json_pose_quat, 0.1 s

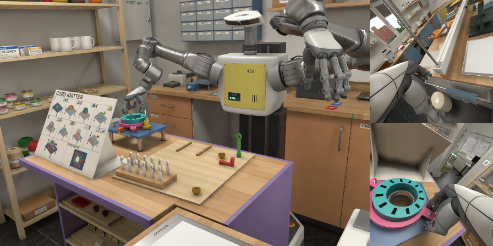R 430 -437 949, 11 8 -99, 68 -73 1, 32, tips 15 27 134, 25 75 136, 6 75 135, -11 44 66. L 681 463 1195, 0 0 -100, -72 -69 0, 104, tips 9 10 133, 25 -112 135, 7 -113 135, -11 -113 131. Base. Camera 1480 651 1362, -77 -57 -30, -58 81 -5
{"right": {"position": [0.430, -0.437, 0.949], "rotation": [0.019, -0.927, -0.368, -0.066], "gripper": 0.032, "thumb": [0.015, 0.027, 0.134], "index": [0.025, 0.075, 0.136], "middle": [0.006, 0.075, 0.135], "ring": [-0.011, 0.044, 0.066]}, "left": {"position": [0.681, 0.463, 1.195], "rotation": [0.001, -0.921, 0.391, 0.002], "gripper": 0.104, "thumb": [0.009, 0.010, 0.133], "index": [0.025, -0.112, 0.135], "middle": [0.007, -0.113, 0.135], "ring": [-0.011, -0.113, 0.131]}, "base": [0.000, 0.000, 0.000]}

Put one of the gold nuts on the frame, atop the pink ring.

{"right": {"position": [0.430, -0.437, 0.954], "gripper": 0.031, "thumb": [0.015, 0.028, 0.134], "middle": [0.007, 0.075, 0.135], "ring": [-0.011, 0.043, 0.070]}}
